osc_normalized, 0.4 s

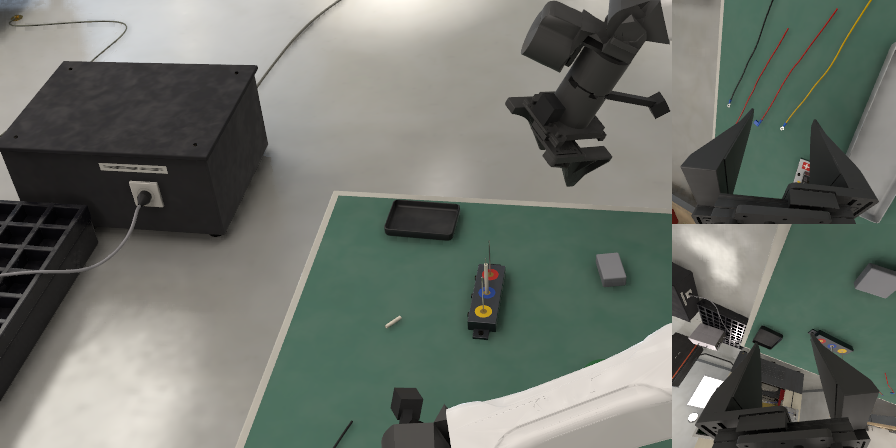R 335 -275 119, 44 10 -89, -71 65 -28, 66. L 344 330 113, 37 -21 -90, -92 -20 -33, 75. Camera 57 817 953, 39 -67 -63, -90 -41 -12

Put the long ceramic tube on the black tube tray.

[-0.112, 0.464, -0.051, 0.236, -0.161, -0.159, 0.14, 0.000, 0.000, 0.000, 0.000, 0.000, 0.000, -1.00]
